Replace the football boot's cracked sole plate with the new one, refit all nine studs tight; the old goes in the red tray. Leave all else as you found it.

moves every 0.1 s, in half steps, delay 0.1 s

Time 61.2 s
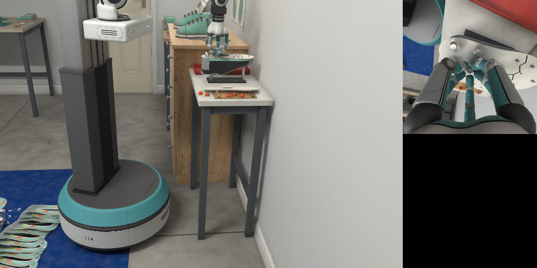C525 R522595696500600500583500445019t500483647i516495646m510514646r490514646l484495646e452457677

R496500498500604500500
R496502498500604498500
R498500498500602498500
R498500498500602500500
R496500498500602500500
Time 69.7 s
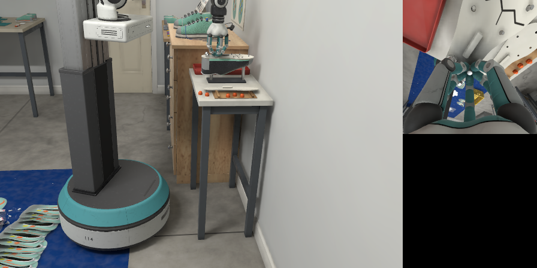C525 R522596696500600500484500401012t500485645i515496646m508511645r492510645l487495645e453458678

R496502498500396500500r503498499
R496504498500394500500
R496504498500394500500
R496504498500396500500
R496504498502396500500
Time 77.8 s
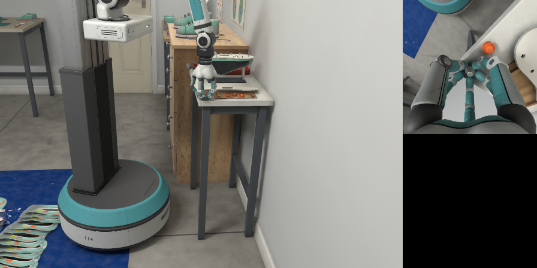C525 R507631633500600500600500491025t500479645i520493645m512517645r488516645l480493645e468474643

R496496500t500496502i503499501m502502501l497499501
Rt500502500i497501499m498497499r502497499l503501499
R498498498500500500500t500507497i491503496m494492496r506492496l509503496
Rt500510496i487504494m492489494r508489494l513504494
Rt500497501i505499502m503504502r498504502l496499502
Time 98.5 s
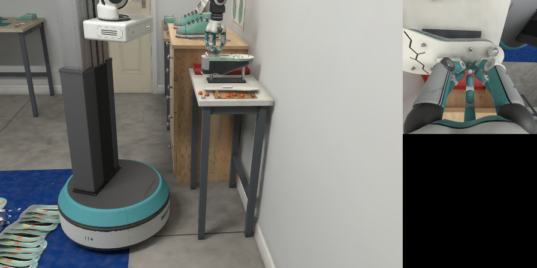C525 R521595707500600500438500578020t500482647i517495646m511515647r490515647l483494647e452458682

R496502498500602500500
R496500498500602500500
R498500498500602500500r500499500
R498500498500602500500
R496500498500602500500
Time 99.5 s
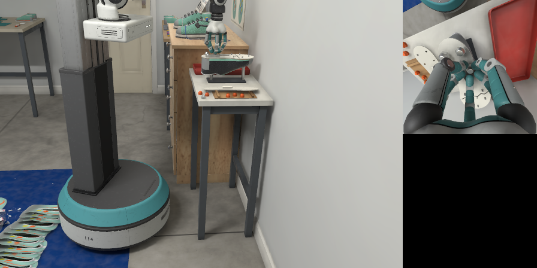C525 R521595707500600500595500530020t500482647i517495646m510514647r489514647l483494647e452458682

R496500498500602498500
R496500498500604498500
R496500498502602500500
R498500498502602500500
R498500498500602500500
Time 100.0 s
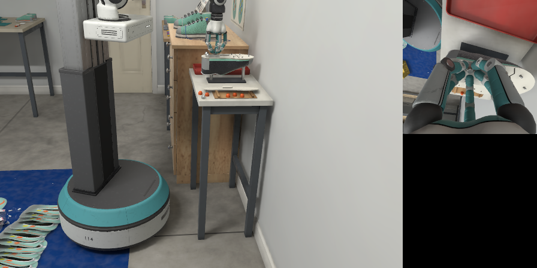C525 R521595707500600500579500438020t500482647i517495646m510514647r489514647l483494647e452458682

R496500498500602500500
R496502498500602500500
R498500498500602500500
R498500500500602500500
R498500500500602498500
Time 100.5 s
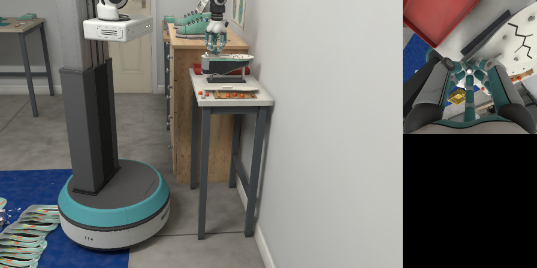C525 R521595707500600500494500400020t500482647i517495646m510514647r489514647l483494647e452458682

R496502498500602498500
R496502498500602500500
R496504498500592500500t500503500i498500500m498498500r501498500l502501500
R498508498500554500500t500502499i499500499m499498499r501499499l502501499
R496510498500508500500t500505498i494502497m496494497r504495497l507502497
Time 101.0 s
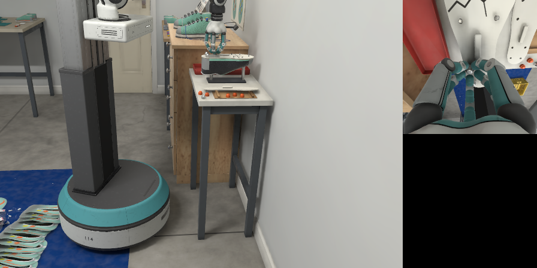C525 R521595707500600500418500442018t500483647i517495646m510514647r490513647l484495647e452458682

R496506498500456500500t500502500i499500500m499498500r501499500l502501500
R496502498500416500500t500501499m499499499r501500500l501500499
R496502498500400500500t500505497i494502497m495493496r504495497l507503496
R496504498500396500500t500510494i487504492m492488491r508489492l513505492
R498502498500396500500t500511494i486504491m491487490r509488491l514505491
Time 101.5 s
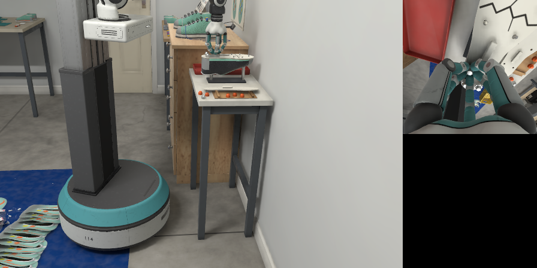C525 R521596707500600500464500407013t500485646i514495645m508512646r491511645l486495646e453458682

R498502498500398500500t500506497i493502496m496492495r504495496l507503496
R496504498500398500500t500502499i498500499m498496498r502498498l504502498
R496506498500398500500t500503499i497501499l504502498
R496506498500398500500t500504498i495501498m497494497r503496498l505502497
R496506498500398500500t500505497i494502497m496493496r504495497l507502496
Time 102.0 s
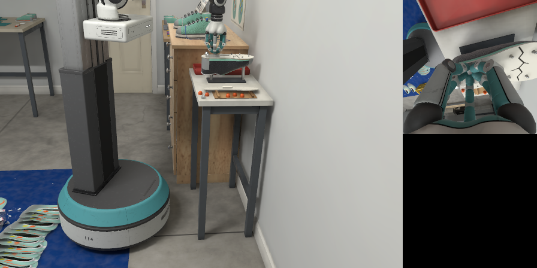C525 R521596707500600500556500417008t500486645i512496644m506510644r493509643l489496644e453458682

R496506498500398500500t500506497i493502496m495492495r505494496l508503496
R496506498500396502500t500507496i492502495r505493495l509503495
R496506498500394502500i491503494m494491493r506493494l510504494
R496506498500394500500t500508496i490503494m493490493r507492494l511504494
R496506498500396500500
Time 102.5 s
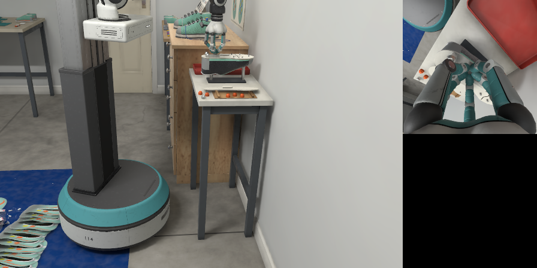C525 R521596707500600500600500500008t500487645i512496644m506510644r493509643l489496644e453458682

R496506498500398500500
R496506498500398500500
R496506498500398500500
R496506498500398500500
R496506498500396500500
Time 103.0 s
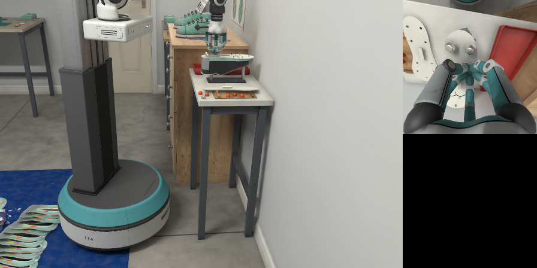C525 R521595707500600500557500582008t500487645i512496644m506510645r493509644l489496644e453458682

R496506498500396500500
R496506498500398500500
R496506496500398500500
R496506496500398500500
R496506498500398500500
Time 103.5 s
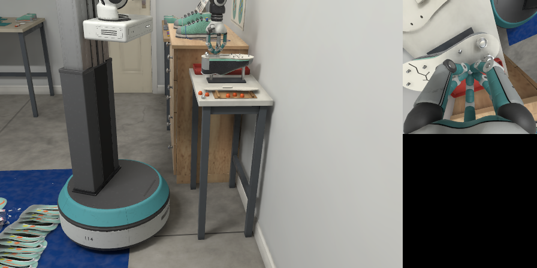C525 R521595707500600500464500593008t500487645i512496644m506510645r493509644l489496644e453458682

R496506498500398500500
R496506498500398500500
R496506498500396498500
R496506498500394498500
R496504496500414500500i490503494m494490493l510503494
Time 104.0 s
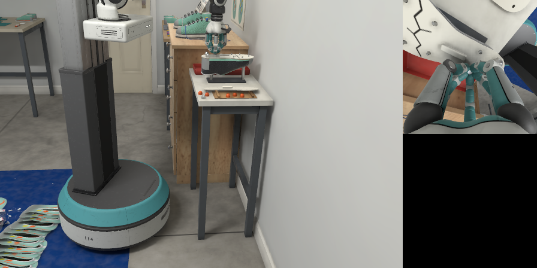C525 R521595707500600501403500524008t500487645i512496644m506510645r493509644l489496644e453458682

R498502498500456500500t500502498i496501498m498496497r502497498l503501497
R498500498500486500500t500495501i504499501m503504501r497504502l495499501
Rt500493501i507498502m505507502r495507503l492497502
Rt500493502i508497503m506507503r494508503l492497503
R496502498t500496501i505498502m504505502r496505502
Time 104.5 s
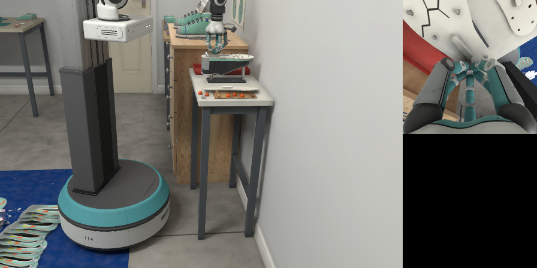C525 R521595707500600500400500494019t500482646i516495645m510514646r490514646l484495645e453458682

R496504498i502499501m501502501r499502501
R496508498l499500500
R498510498
R498510498
Rt500503500i497501500m498496500r502497500l503501500
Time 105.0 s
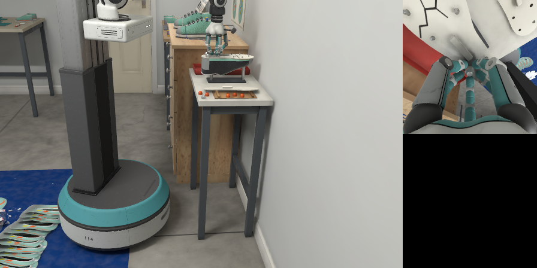C525 R521597707500600500400500494026t500479647i519494647m512517647r488517647l480493647e453459682

R496506498t500505500i495502500m497495500r503495500l505502500
Rt500505500i495502500r503495500
Rt500502499i497501499m498498499r502497499l502501499
Rt500505497i492502496m495493496r505493496l507502496
Rt500510494i487504492m491488491r508488491l513504492
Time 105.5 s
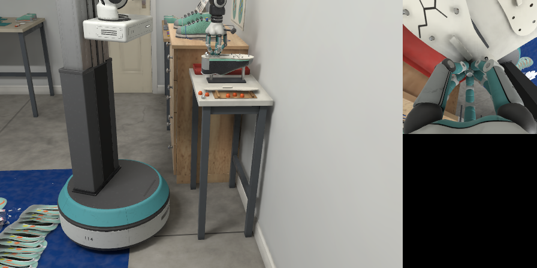C525 R521597707500600500400500494016t500483647i515495647m509513647r491513647l484495647e454459682

Rt500511494i484505490m490486490r510487490l515505491
Rt500511494i485505491m491487491
Rl514504492
hold
Ri485504491
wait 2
R496500498
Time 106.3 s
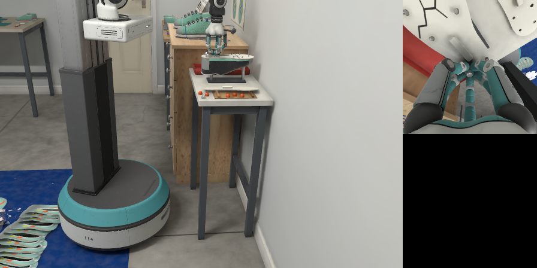C525 R521597707500600500400500494013t500484646i514496646m508512646r492512646l486496645e454459682

R496496498
R498492500
R498488500
R496484498
R496484498
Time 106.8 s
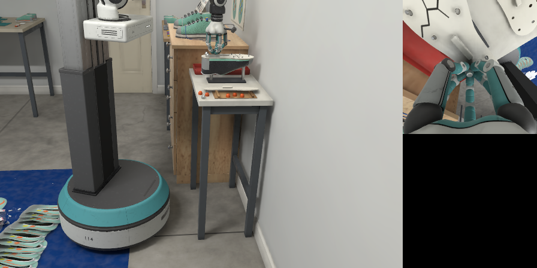C525 R521595707500600500400500494013t500484646i514496646m508512646r492511646l486495645e452458682

R498490498
R498498498
hold
hold
R494490496500506500500m493487491r508488492
R493480491500516500500m493487492l513503493
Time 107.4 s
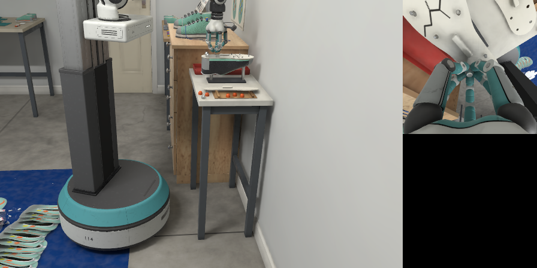C525 R521594707500600500400500494013t500484646i514496646m508512646r492511646l486495645e452457682

R487480479500536500500
R482488469500558500500t500510495i486503492m493488492r508489493l512503493
R477496460500578500500
R473500454500590500500
R471500450500596500500
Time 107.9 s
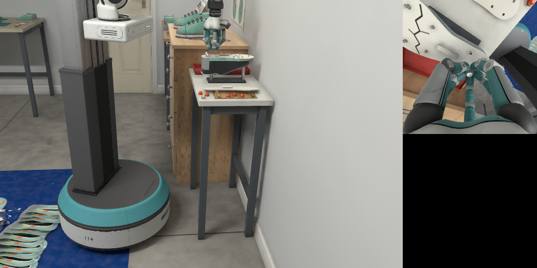C525 R518590701500600500407500536013t500484646i514495646m509511646r492511646l486495645e447454678

R471500450498598500500
R469500452498596500500
R471500452500596500500
R471502450500598500500
R471502450500598500500
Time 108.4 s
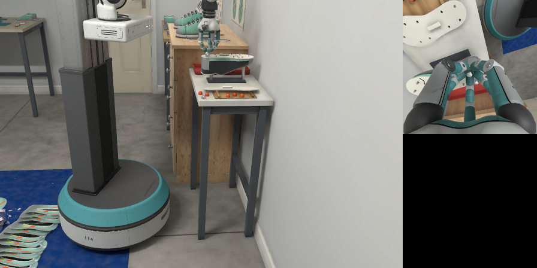C525 R510590687500600500481500598013t500484646i514495646m509511646r492511646l486495645e441450672

R471502452500596500500
R471506452500596500500
R471518454500592502500
R475530458500582502500
R482552469500560500500
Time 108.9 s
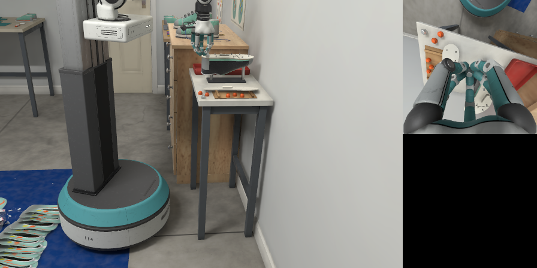C525 R503592675500600500559500581013t500484646i514495646m509511646r492511646l486495645e439448668

R487572479498538500500t500511494i486503492m493489493r507490493l512502494
R493586489498518500500
R496594496
R496596498
R496592500
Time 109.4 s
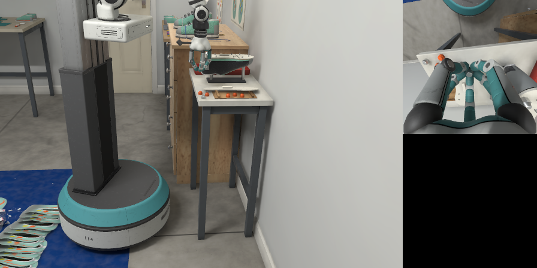C525 R501614670499600499582501558013t500484646i514495646m508511646r492511646l486495646e458461667

R498574500
R496556498
R496536498
R496522498502500498500t500508495i489502494m495492495r506493495l509502495
Rt500503498i496501498m498497498r502497498l503501498
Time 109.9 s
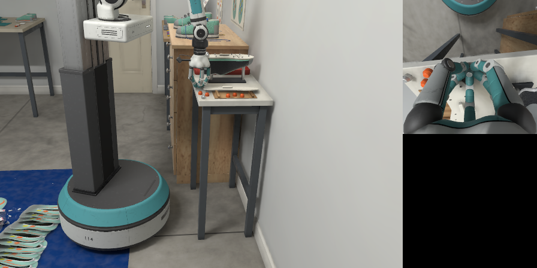C525 R501630670500600499581501558013t500484646i514495646m508511646r492511646l486495646e469470667

R498504498t500499500i501500500m500501500r499500500l499500500
hold
Rt500499500i501500500m501501500r500501500
Rt500499500r499501500l499499500
Rt500496500i503499500m502502500r498503500l497499500
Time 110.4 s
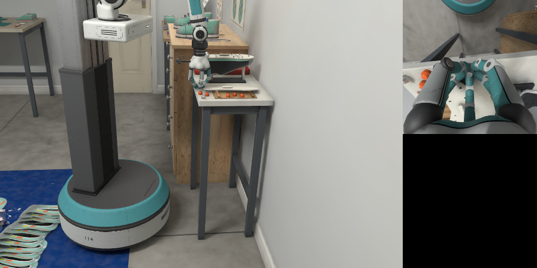C525 R501630670500600500581500558016t500483646i516495646m509513646r491512646l484494646e469470667

Rt500493500i506498500m504506500r495507500l494498500
Rt500493501i507498501m505507501r495508501l493498501
Rt500493501i507498501m505507501r495508501l492498501
Rt500495502i506498502m504506502
R496500498t500500501i505498502l495499502
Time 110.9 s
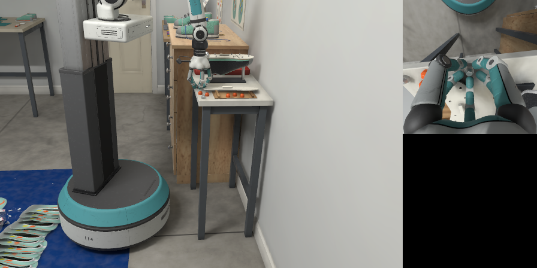C525 R501631670500600500581500558030t500476646i521493645m513518646r487518646l479493645e469470667

R496498498t500503501i505499502m503504502r498503502l496499502
Rt500503500r500499501l499500501
Ri502500501r502497501
Rm501500500r502497499l501500500
Ri499500500m500499500r502497499l503501500
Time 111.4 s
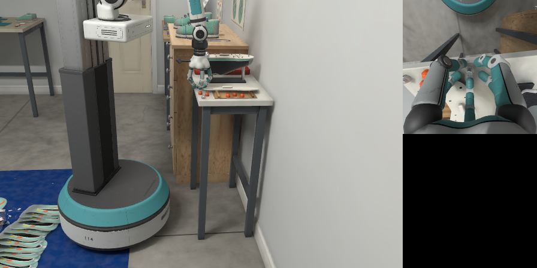C525 R501630670500600500581500558035t500477647i525492647m516522647r485521647l475492647e468470667

R498500500m498498500
R498496500i498500500m498497500
R498492498r500500501
R498482498i498501499r500501500
R498468498t500503499i497501499m498498499r501499500l503501499
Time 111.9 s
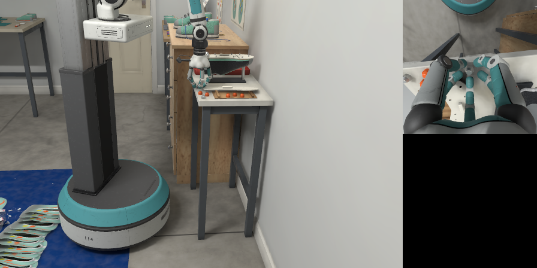C525 R501629670500600500581500558031t500477647i524492647m514519647r487518647l478493647e468469667

R496442498t500506500i494502500m496495500r503496500l505502500
R498416498t500505500
R498398498t500500499i499500499m499499499r501499499l501500499
R498394498500504500500t500505497i493502496m495493496r505493496l508502496
R498408502500516502500t500501500i498500500m499499500r500499500l501500500
